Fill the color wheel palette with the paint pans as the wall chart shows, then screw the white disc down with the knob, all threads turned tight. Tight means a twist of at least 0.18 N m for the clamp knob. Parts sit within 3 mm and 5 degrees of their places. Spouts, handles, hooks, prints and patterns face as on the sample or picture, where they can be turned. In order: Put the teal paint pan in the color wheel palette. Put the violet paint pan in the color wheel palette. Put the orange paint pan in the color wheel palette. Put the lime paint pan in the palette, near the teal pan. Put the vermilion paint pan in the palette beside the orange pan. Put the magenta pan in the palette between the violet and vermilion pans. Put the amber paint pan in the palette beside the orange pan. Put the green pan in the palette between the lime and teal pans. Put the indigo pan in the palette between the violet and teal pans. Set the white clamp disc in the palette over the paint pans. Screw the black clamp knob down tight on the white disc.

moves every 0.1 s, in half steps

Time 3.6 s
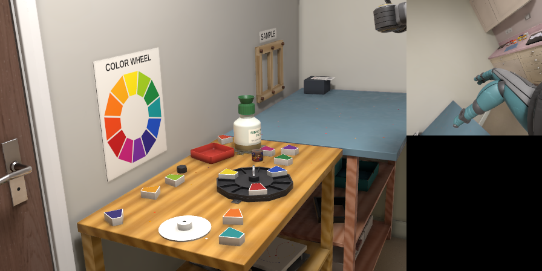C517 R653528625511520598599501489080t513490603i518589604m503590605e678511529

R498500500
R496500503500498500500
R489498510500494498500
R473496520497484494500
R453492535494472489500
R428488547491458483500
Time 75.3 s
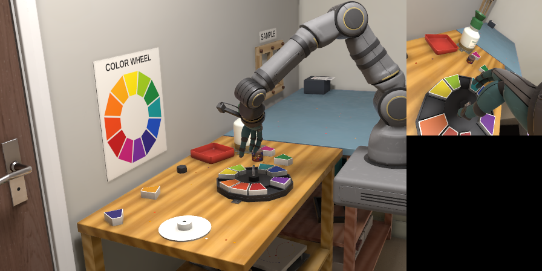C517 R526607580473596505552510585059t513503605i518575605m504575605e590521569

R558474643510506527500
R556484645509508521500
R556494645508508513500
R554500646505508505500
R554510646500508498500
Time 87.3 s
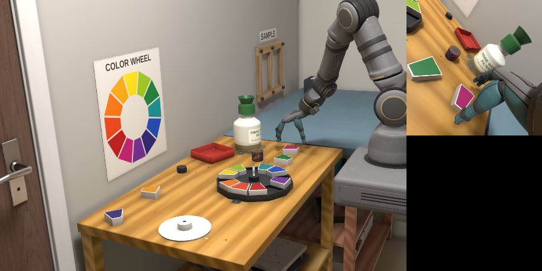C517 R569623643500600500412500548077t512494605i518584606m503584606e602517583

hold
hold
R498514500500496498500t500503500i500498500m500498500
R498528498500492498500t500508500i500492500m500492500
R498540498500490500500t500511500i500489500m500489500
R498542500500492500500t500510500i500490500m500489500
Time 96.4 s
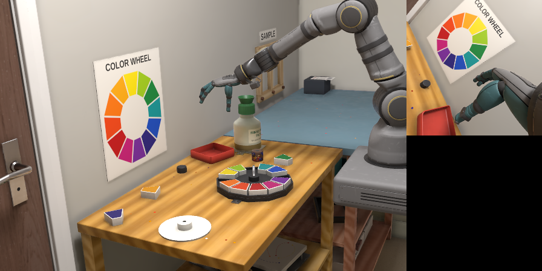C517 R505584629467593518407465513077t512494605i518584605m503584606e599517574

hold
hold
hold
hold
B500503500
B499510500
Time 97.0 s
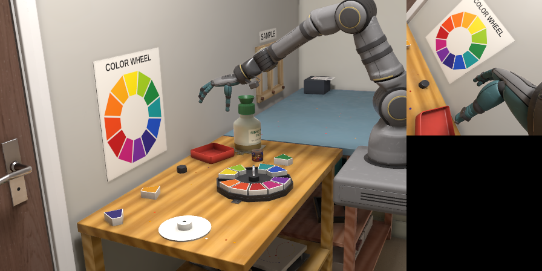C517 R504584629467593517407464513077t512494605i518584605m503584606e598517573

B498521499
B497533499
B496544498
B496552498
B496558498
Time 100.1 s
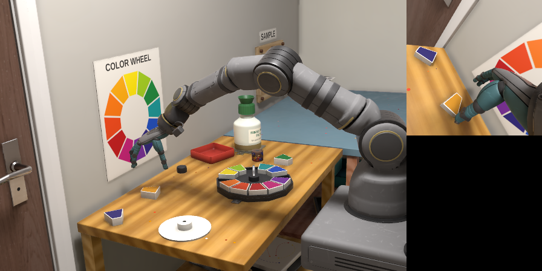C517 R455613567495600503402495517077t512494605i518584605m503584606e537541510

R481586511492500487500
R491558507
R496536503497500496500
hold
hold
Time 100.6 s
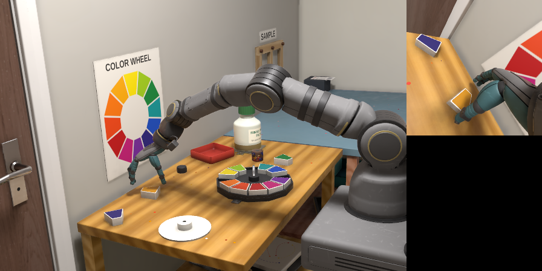C517 R453623568500600500402500517077t512494605i518584605m503584606e532551514

hold
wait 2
R500514502t500505500i499494500m500495500e495510497
R502528502502502502500t500510500i499489500m500490500
R502540502t500511500i500489500m500489500
R504542501t500509500i500489500m500489500
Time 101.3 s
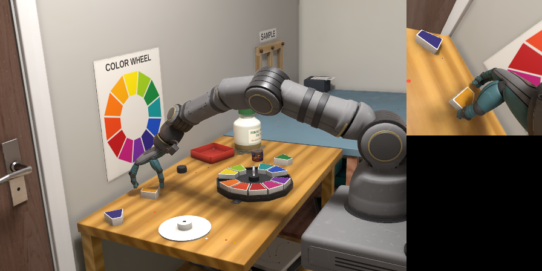C517 R453626568500600500402500518059t513503605i517575605m503576606e532553514

R502532502t500509500i500490500m500488500
R502520502t500509500i500496500m500495500
Rt500502500i500496500m500495500
R500502500t500503499i500496499m500499499
R500500500t501510499i500491499m500496499
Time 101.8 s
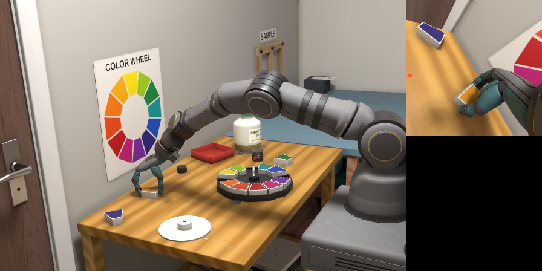C517 R453630568500600501402499518045t512509605i518566605m503567605e531554515

Rt501517497i500488498m500495498
Rt501517498
Rt501520497i500486498m500491499
hold
R500496502500502500500
R504482501498510502500
R510464502499522504500
R519452503497544509500
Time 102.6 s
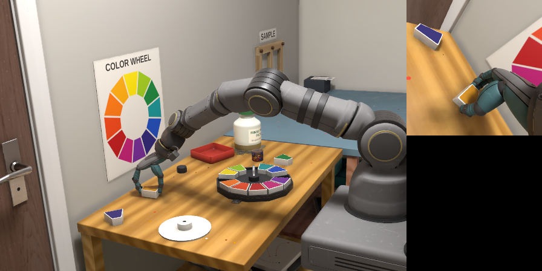C517 R454628568499600500403499523042t512510605i518565605m503565606e532552514

R529450504498566514500
R537454505495586521500
R543460506492598527500e509452412
R550466507487606532500e500476403
R552472508483608535500
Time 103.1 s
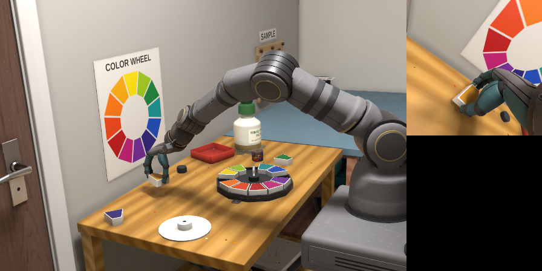C517 R460620569485599500430489571042t512510605i518565605m503565606e533542500

R552476508477606536500
R552478508473606538500
R552478508469604537500
R554480508467604537500
R558482510463602534500
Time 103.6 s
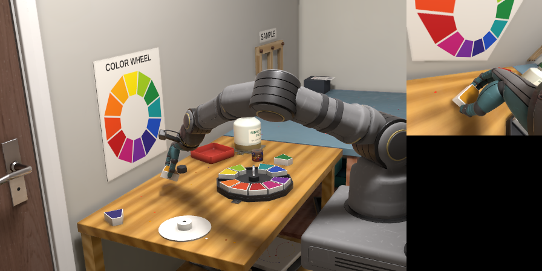C517 R470616570461592501497498600042t512510605i518565605m503565606e530549480

R560486509456602531500e487552468
R564488511451602525500
R569490512448602520500
R572492511447602510500
R579494512447602500500
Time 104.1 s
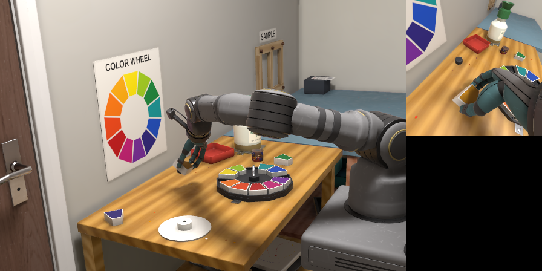C517 R482613572447585505559532574042t512510605i518565605m503565606e528556479

R583498514447600486500
R589502517451596471500
R592508519457584458500e487532605
R592516519464570449500
R581526514473550454500
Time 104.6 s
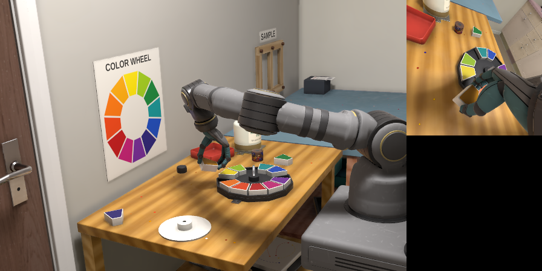C517 R500615575468595505594531514042t512510605i518565605m503565606e525560496

R567532512481532464500t502520497m501492498
R544530508489516477500
R525524504
R510516502
R504508501
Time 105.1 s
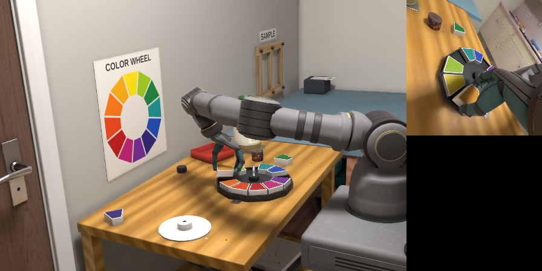C517 R509620576485599500599515498042t513510605i518565605m504565606e525565504

hold
hold
hold
R498510502496500503500
R494518503494500503500
R494526503494500503500
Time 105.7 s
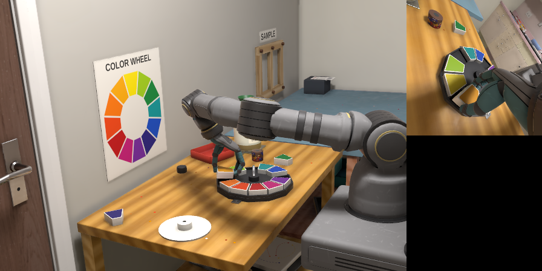C517 R509622577484599499599516498042t513510605i518565605m504565606e525565505

R496524503
R500520500
R502512500
R506508501
R510504500
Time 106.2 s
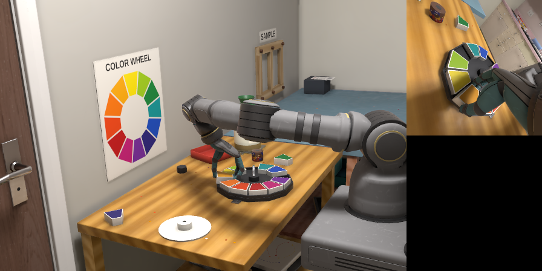C517 R509626577483599497599517498042t513510605i518565605m504565606e525567506

R510502500500500498500
R508502501499500494500
R504504501500500486500
R500506502499500480500
R496508501499500478500
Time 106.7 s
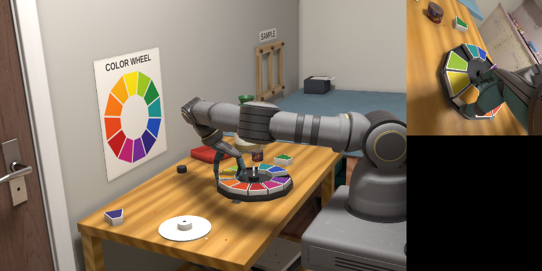C517 R510626577489599497599511498042t513510605i518564605m504565606e525568507

R494508501499500480500
R496506501500500486500
hold
hold
hold
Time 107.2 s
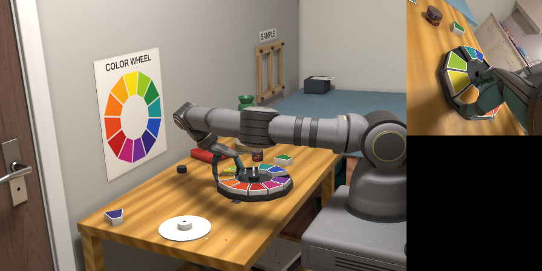C517 R510627577499600497600501498042t513510605i518564605m504565606e526572510

hold
Rt502515498i499490498m500494498
R500500502t501505500i499497500m500498500
Rt500499500i500501500m500501500
R500496502t500499500i500502500m500502500
R500486502t500499500i500502500m500502500
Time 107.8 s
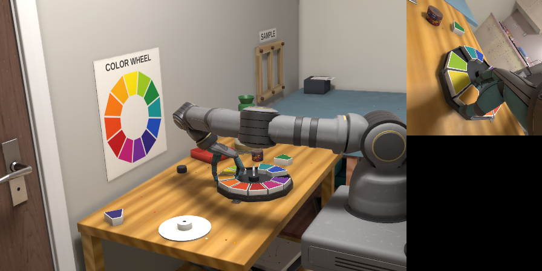C517 R509627577499600497600501498046t513507605i518566605m504566606e526572510

R502474502t500498500i500502500m500503500
R507460507t500495500i500507500m500506500
R518452515503498504500t500491500i500512500m500511500
R542448536512488512500t500487500i500516500m500515500e495472468
R567448555523474519500t500491500
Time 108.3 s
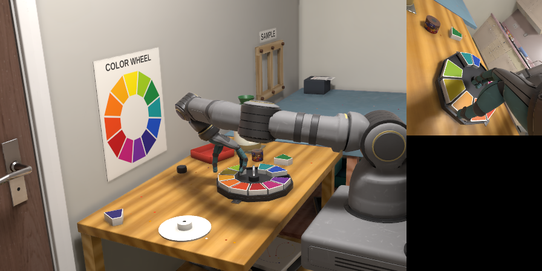C517 R512620579497600499600503499067t513499605i518578606m504578606e526568509

R590454574534448521500
R605464583541426518500
R608476585541408506500t500501500
R603484580538398494500
R592492575528394484500e522428485
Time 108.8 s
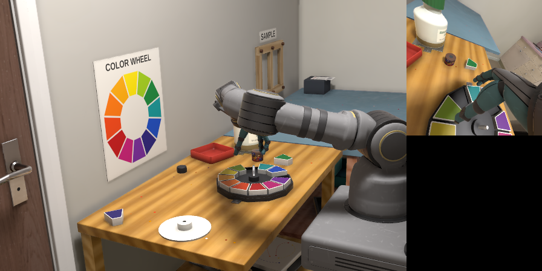C517 R530613595481597516587509548077t513495605i518585606m504584606e526558495

R583498568521390479500e544396526
R578506565513390476500
R572510560507390477500
R561510554501396480500
R548502549500404484500e689382625
